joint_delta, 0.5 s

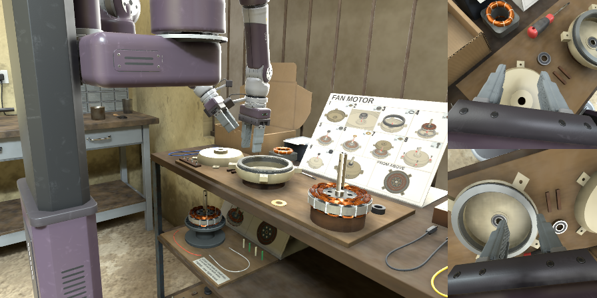R joints -32 60 17 84 12 19 24, 412 47 117, -3 6 -100, 6 100 6, 46. L joints 26 42 61 56 76 41 32, 490 246 140, 39 -51 -76, -79 -61 1, 53. Torso joints 881. Base. Camera -242 -705 352, 57 78 -24, 81 -59 1

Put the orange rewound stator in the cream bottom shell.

R691371588604833550401500 L501499500500500500499500 B500500500
